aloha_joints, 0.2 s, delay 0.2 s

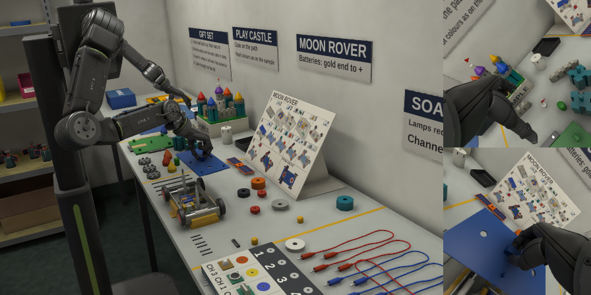R joints -35 31 -8 132 3 -57 29, 305 -230 946, 0 0 -100, 100 3 0, 10, tips 13 29 104, 20 51 105, 5 51 104, -9 35 47, -18 35 42. L joints 78 79 -126 111 13 -24 77, 410 357 962, 0 0 -100, -98 18 0, 81, tips 13 10 103, 18 -89 104, 3 -90 105, -11 -90 102, -24 -88 86. Torso joints 920. Base. Camera -78 -1470 1451, 33 88 -35, 92 -38 -9
[1.355, 1.375, -2.196, 1.935, 0.226, -0.411, 1.346, 1.00, 0.013, 0.010, 0.103, 0.018, -0.089, 0.104, 0.003, -0.090, 0.105, -0.011, -0.090, 0.102, -0.024, -0.088, 0.086, -0.615, 0.545, -0.139, 2.312, 0.049, -0.991, 0.509, 0.12, 0.013, 0.029, 0.104, 0.020, 0.051, 0.105, 0.005, 0.051, 0.104, -0.009, 0.035, 0.047, -0.018, 0.035, 0.042, 0.920, 0.000, 0.000, 0.000]

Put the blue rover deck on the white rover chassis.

[1.355, 1.374, -2.197, 1.934, 0.227, -0.411, 1.345, 1.00, 0.013, 0.010, 0.103, 0.018, -0.089, 0.104, 0.003, -0.090, 0.105, -0.011, -0.090, 0.102, -0.024, -0.088, 0.086, -0.997, 0.646, 0.139, 2.379, 0.135, -0.759, 0.551, 0.00, 0.014, 0.040, 0.101, 0.019, 0.044, 0.103, 0.005, 0.047, 0.103, -0.009, 0.035, 0.047, -0.018, 0.035, 0.042, 0.920, 0.000, 0.000, 0.000]
